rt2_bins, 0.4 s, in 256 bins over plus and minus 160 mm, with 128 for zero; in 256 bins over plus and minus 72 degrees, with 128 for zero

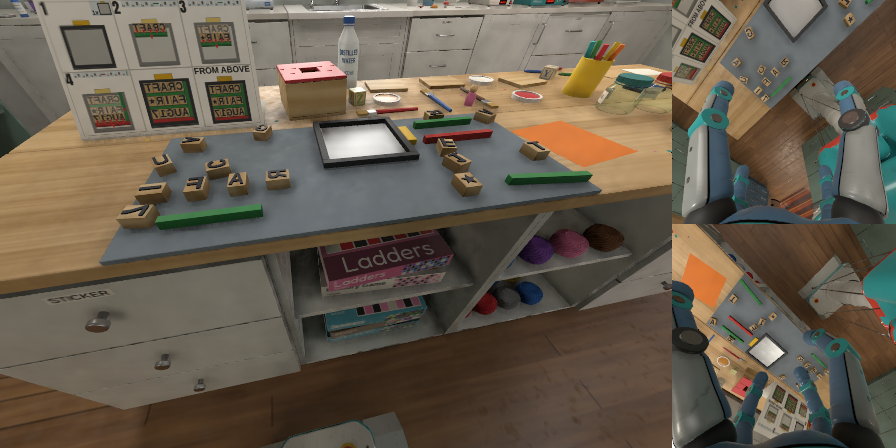R 358 -324 533, 0 0 -100, 0 100 0, 110, tips 0 -98 105, 37 0 127, 0 25 126, -37 0 127. L 488 63 540, 0 0 -100, 0 -100 0, 126, tips 0 73 123, 73 0 123, 0 -73 123, -73 0 123. Base. Head -12 45. Camera 156 -17 274, 69 -14 -71, -20 -98 0

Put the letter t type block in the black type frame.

0 128 128 128 128 128 128 88 128 128 128 124 128 126 128 111 118 132 128 126 128 128 128 128 128 128 0 128 128 128 128 128 128 128 128 128 128 128 128 128 128 128 128 128
